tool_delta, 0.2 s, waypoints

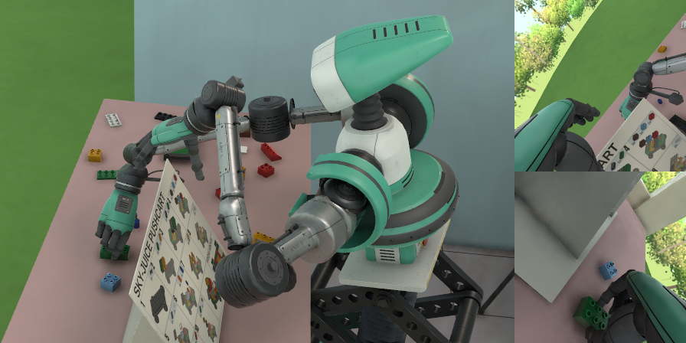R -220 1231 1445, -24 97 1, -3 0 -100, 17, tips 15 24 125, 15 67 126, 6 43 74, -10 40 66, -21 39 60. L -92 929 1350, 0 100 0, 93 0 -38, 96, tips 15 12 123, 21 -106 124, 4 -106 125, -12 -107 122, -28 -104 102. Base. Camera 1251, 5 57 82, 100 -8 0

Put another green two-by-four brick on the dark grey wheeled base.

R500500500500500500484t501513497i502486496m500500497r500500497l500500497 L500500500
